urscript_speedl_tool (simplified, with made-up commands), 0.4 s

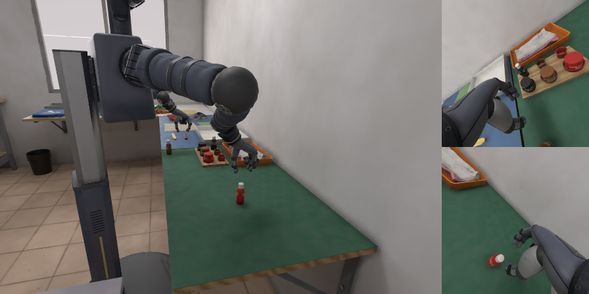R 95 366 815, 0 100 0, 90 0 43, 44, tips 15 18 124, 23 76 125, 6 77 126, -10 40 66, -21 39 60. L -222 369 1374, 1 100 0, -90 1 -43, 44, tips 15 -17 124, 24 -76 126, 7 -76 125, -10 -40 66, -21 -39 60. Base. Camera 522, 1 33 95, 100 -3 0

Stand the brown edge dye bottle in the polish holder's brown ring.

right: speedl(in_tool([0.000, 0.000, 0.000, 0.00, 0.00, 0.00]), a=5)
right: rq_move(138)
right: set_thumb([0.000, 0.000, 0.000])
right: set_index([0.000, 0.000, 0.000])
right: set_middle([0.000, 0.000, 0.000])
right: set_ring([0.000, 0.000, 0.000])
right: set_little([0.000, 0.000, 0.000])
left: speedl(in_tool([-0.026, 0.128, 0.006, 0.00, 0.00, 0.00]), a=5)
left: rq_move(139)
left: set_thumb([0.000, 0.000, 0.000])
left: set_index([0.000, 0.000, 0.000])
left: set_middle([0.000, 0.000, 0.000])
left: set_ring([0.000, 0.000, 0.000])
left: set_little([0.000, 0.000, 0.000])
set_base([0.000, 0.000, 0.000])
